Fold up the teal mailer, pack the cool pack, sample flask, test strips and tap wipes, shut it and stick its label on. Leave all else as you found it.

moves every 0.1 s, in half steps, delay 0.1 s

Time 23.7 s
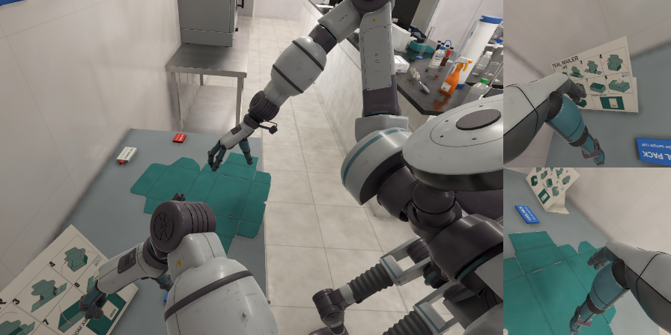C539 R494661457500600500405499469119t521486652i530630654m506630655e590521482 L449647321500600500595500532119t522514652i530370654m506370654e538624238

hold
R500498500 L500496500
R500490500e502490499 L500488500e499512507
R500480500e503480501 L500478500e498518514
R500468500e503470501 L500468500e499510516
R500462500e502462499 L500460500e501496517
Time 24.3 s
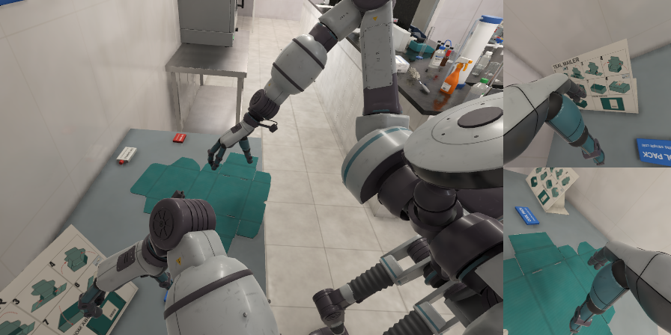C539 R494659457500600500405499469119t521486652i530630654m506630655e590519481 L449644322500600501595500532119t522514652i530370654m506370654e538626239

R500452500e503452492 L501452502e500488518
R500444500e503446483 L501444502498500501500e500484518
R500450500e503450488 L500450500e501478515
R500456500e502456495 L499456498e503476512
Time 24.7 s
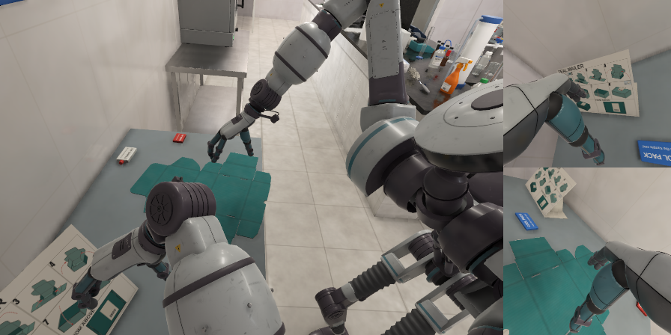C539 R494649457500600500405500469119t521486652i530630654m506630655e591510480 L449634322499600500595501532119t522514652i530370654m506370654e538624243

R500460500498500501500e499458498 L500460500e503476512
R498456501e501456497 L499454503e503472512
R500458500e500458500 L500456500e504470509
R500456500e502456499 L502456499e504468509
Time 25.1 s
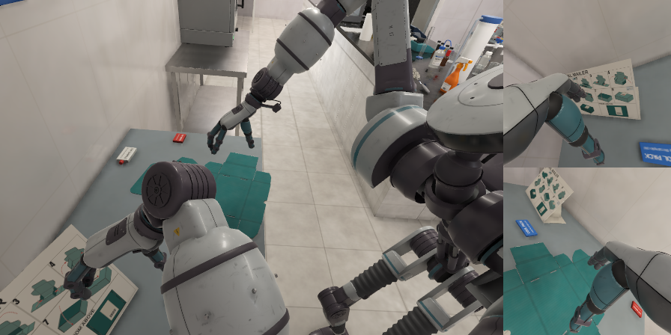C539 R494640457499600499405499469119t521486652i530630654m506630655e591501479 L449625322499600500595501532119t522514652i530370654m506370654e538618245

R500456500e503458501 L500458500501500502500e506468508
R500458500501500502500e502458504 L500456500e506468508
R500456500e501456502 L500454500e505466511
R500452500e502454499 L500450500e504462514
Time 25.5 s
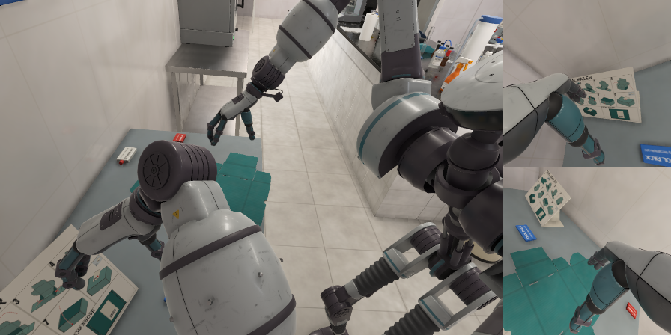C539 R494631457499600499405498469119t521486652i530630654m506630655e591492479 L449616321498600501595501532119t522514652i530370654m506370654e539612247

R500454500e502456504 L501454502498500501500e506462513
R500454500e503456505 L501454502e508462512
R501456502e502458508 L500456500e510460511
R501456502e502456508 L500454500e511460510
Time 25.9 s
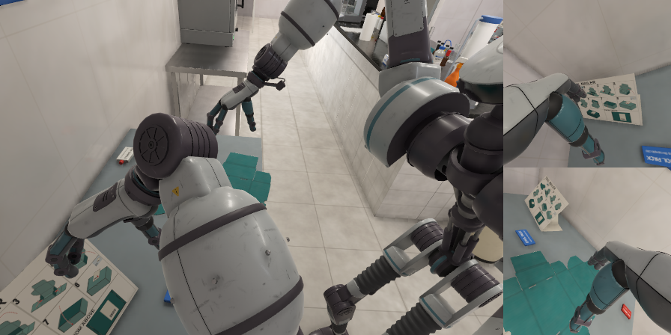C539 R494621457498600499405498469119t521486652i530630654m506630655e592483479 L449606322498600500595502532119t522514652i530370654m506370654e541604250

R502458499e500458509 L500454500e512460512
R500456500e501458511 L500454500e513460514
R500454500e502458510 L502454499e516458515
R500456500e501458511 L501456502e518458514
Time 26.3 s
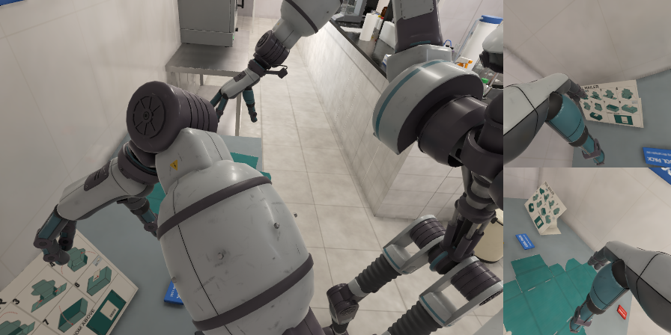C539 R494612457498600499405498469119t521486652i530630654m506630655e592474481 L449596321498600500595502532119t522514652i530370654m506370654e543595252

R500458500e500458509 L501458502e519460517
R500460500e499460512 L500462500e520464519
R500462500e499462512 L500466500e524466522
R500468500e495466513 L499472498e528468522
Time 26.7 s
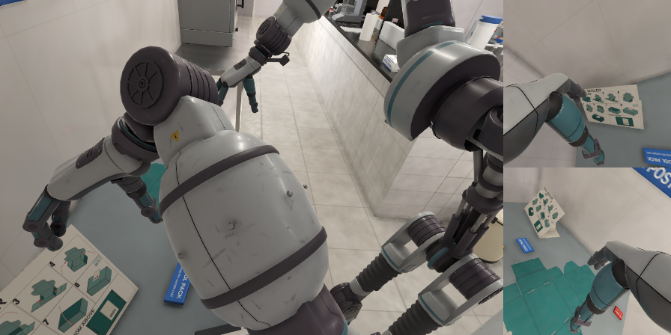C539 R494603457498600499405498469119t521486652i530630654m506630655e592465483 L450587322498600500595502532119t522514652i530370654m506370654e546587256

R500478500e492474515 L500484500e529474524
R500492500501500497500e488484508 L498498501501500497500e522492523
R500502500e488492499 L498512501e509512518
R498506501 L497514499e500518509
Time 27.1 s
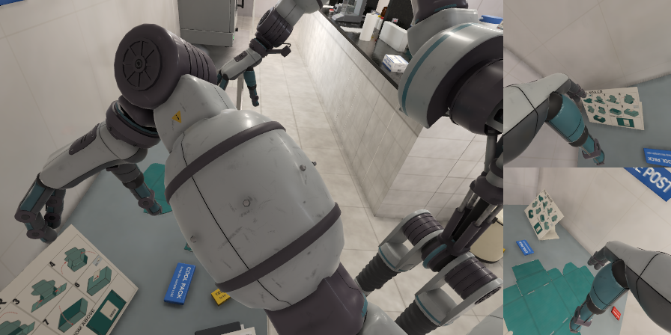C539 R494598457499600499405499469119t521486652i530630654m506630655e591460486 L450583322499600500595501532119t522514652i530370654m506370654e552582261

hold
hold
hold
hold
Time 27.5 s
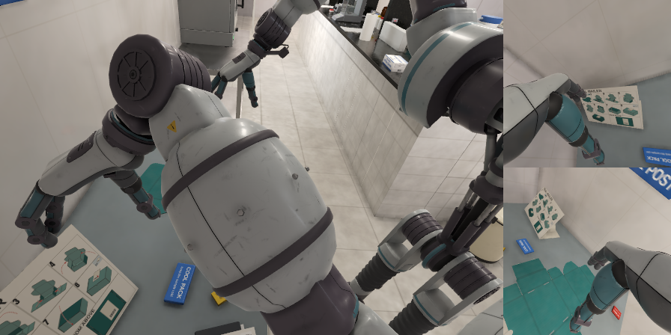C539 R493599457500600500405500469119t521486652i530630654m506630655e590460485 L449585321500600500595500532119t522514652i530370654m506370654e552584262

B499498499
B498495497
B497491495
B496487493
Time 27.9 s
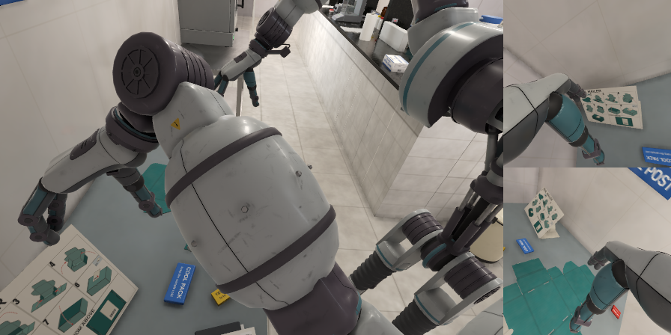C539 R494599458500600500405500469119t521486652i530630654m506630655e590460487 L449585323499600500595500532119t522514652i530370654m506370654e552584263

B495483491
R502500504 B494479488
B493476486
B492473485
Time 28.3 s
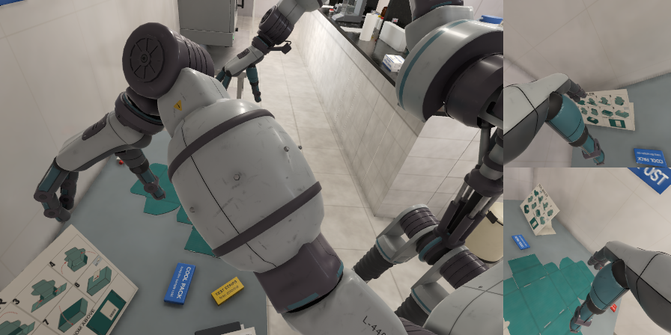C539 R497599468499600500404499471119t521486652i530630654m506630655e593460495 L448585334499600500596500529119t522514652i530370654m506370654e549584272

B490470483
B489468482
B489466480
B488464479
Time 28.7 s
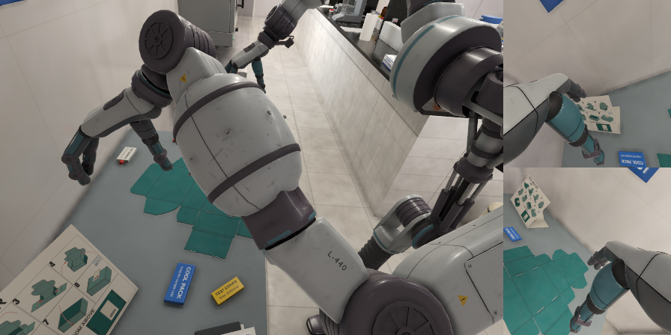C539 R501599488500600500403500476119t521486652i530630654m506630655e600460510 L446585356500600500597500525119t522514652i530370654m506370654e544584290

B488462478
B487460478
B487460477
B487460477
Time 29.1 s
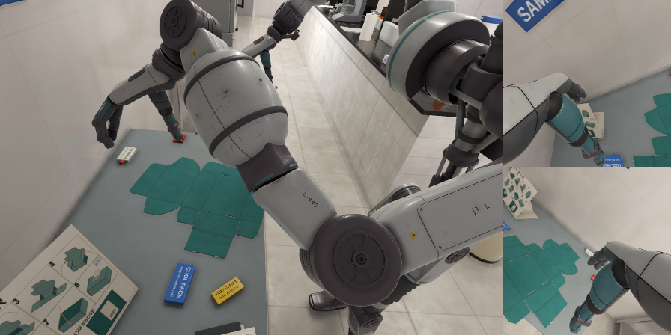C539 R510599513499600500402499482119t521486652i530630654m506630655e609460528 L447585385499600500598500518119t522514652i530370654m506370654e540584312

B487460477
B487460478
B487461478
B488462479
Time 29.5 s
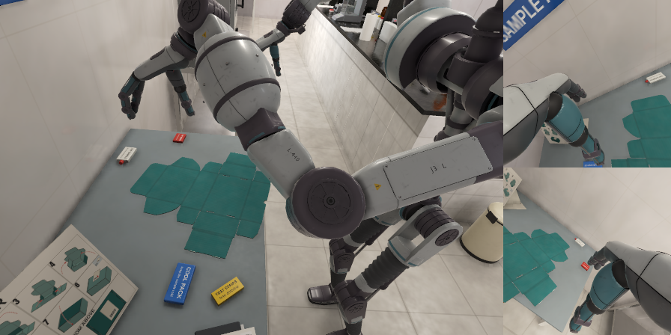C539 R520599539499600500401499489119t521486652i530630654m506630655e620460548 L448585415499600500599501512119t522514652i530370654m506370654e537584336

B489464479
B489466481
B490468482
B491471484
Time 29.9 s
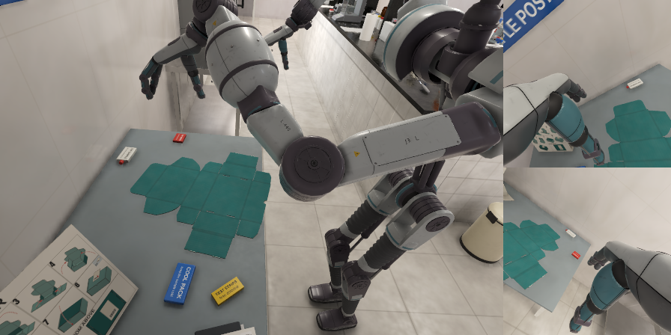C539 R530599562499600500400499495119t521486652i530630654m506630655e631460564 L452585443499600500600501506119t522514652i530370654m506370654e535584358

B492474485
B492477487
B494481489
B495484491
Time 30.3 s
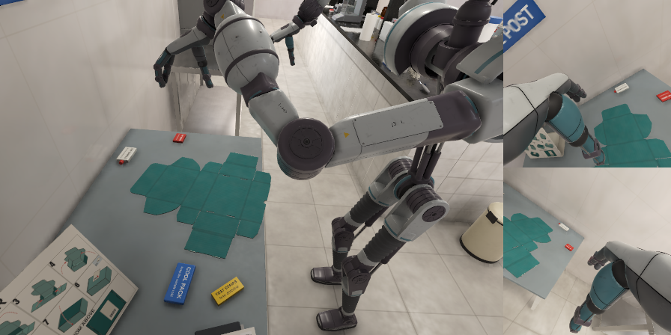C539 R539599578499600500400499499119t521486652i530630654m506630655e639460576 L455585463499600500600501502119t522514652i530370654m506370654e535584375

B496488493
B497492495
hold
hold
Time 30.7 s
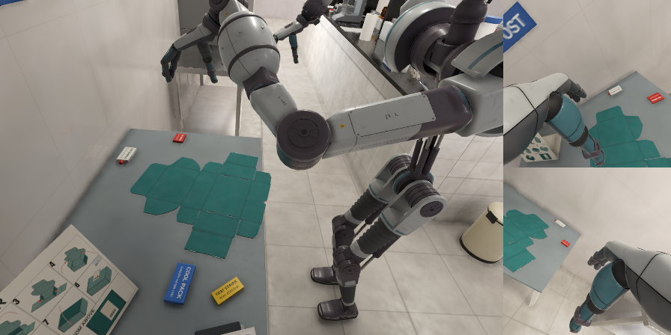C539 R544599586499600500400499501119t521486652i530630654m506630655e644460582 L458585472499600500600501500119t522514652i530370654m506370654e535584383

hold
hold
hold
hold
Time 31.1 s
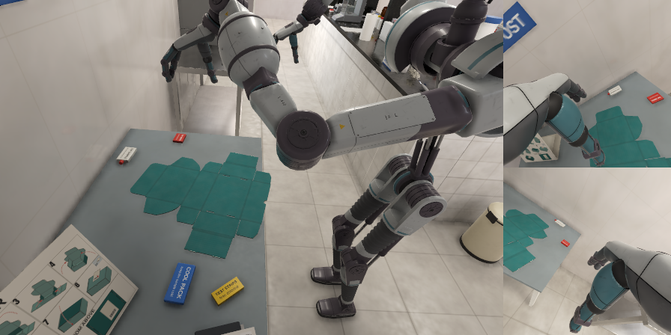C539 R544599585499600500400499501119t521486652i530630654m506630655e644460582 L457585472499600501600501499119t522514652i530370654m506370654e535584383

hold
hold
hold
hold
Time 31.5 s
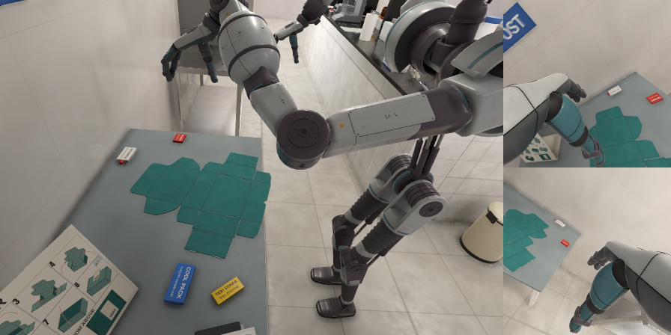C539 R544599586499600500400499501119t521486652i530630654m506630655e644460582 L458584473499600500600501499119t522514652i530370654m506370654e535584383

E512500
E537498
E571497
E603496
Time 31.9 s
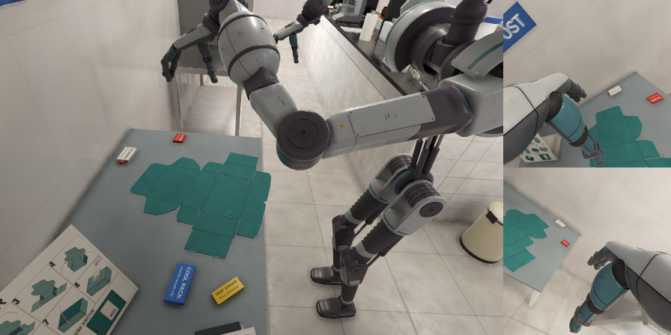C539 R544599586499600500400499501119t521486652i530630654m506630655e644460582 L458585472499600500600501499119t522514652i530370654m506370654e535584383

E622495
E624495
E608495
E575497
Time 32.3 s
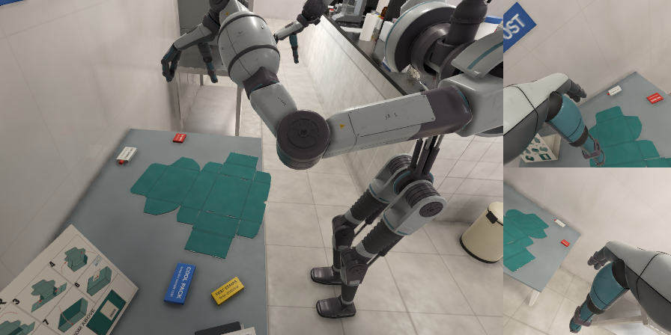C539 R544599586499600500400499501119t521486652i530630654m506630655e644460582 L458585472499600500600501499119t522514652i530370654m506370654e535584383

hold
hold
hold
hold
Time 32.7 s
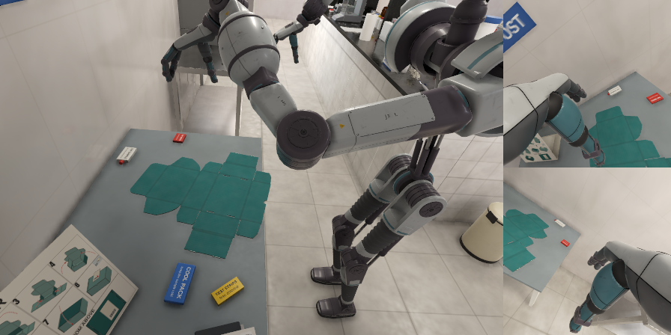C539 R544599586499600500400499501119t521486652i530630654m506630655e644460582 L458585472499600500600501499119t522514652i530370654m506370654e535584383

hold
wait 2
Lt508495502i500496499m500499500
Lt545468501i502482492m500489498
Lt571431484i504470484m500472494
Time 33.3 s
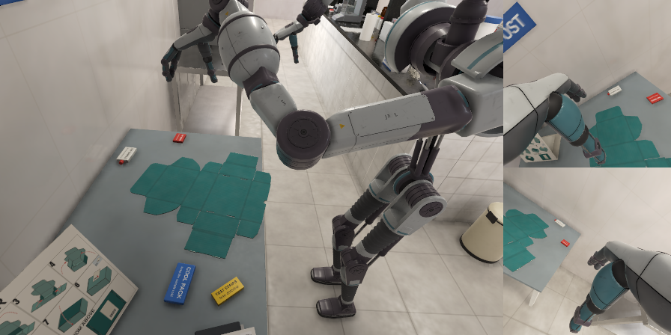C539 R544599586499600500400499501119t521486652i530630654m506630655e644460582 L458585472499600500600501499119t528510653i530368653m506369654e535584383

Lt561402459i506464475m500452479
Lt512396443i506471475m501457475
Lt477426456m501479485
Li502493492m500491492
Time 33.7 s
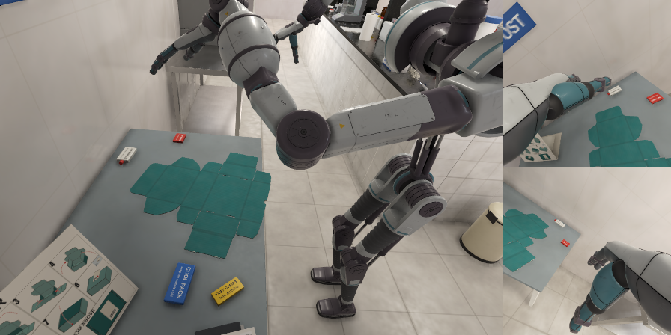C539 R544599586499600500400499501119t521486652i530630654m506630655e644460582 L458585472499600500600501500052t597394604i537327625m506317632e535584383

Lt488490494i500497497m500495495
Lt494496498
Rt509505502i500504498m500501500 Lm500498498
Rt546532501i502518492m500511498 Li500499498
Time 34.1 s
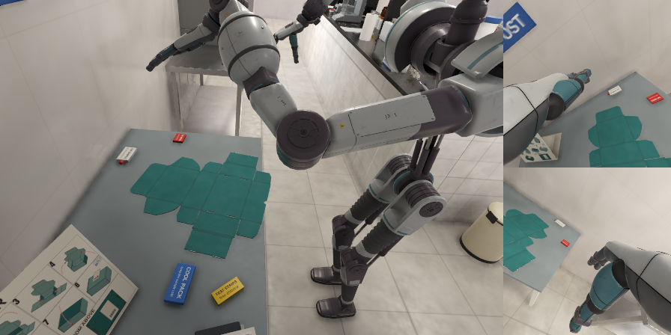C539 R544599586499600500400499501119t522487652i530630654m506630655e644460582 L458585472499600500600501499036t575373592i538322619m506311626e535584383

Rt571569484i504529484m500528494
Rt560598459i506534476m500541485
Rt511604443i506530473m501543476 Li500498498
Rt477574456i504520481m501523484
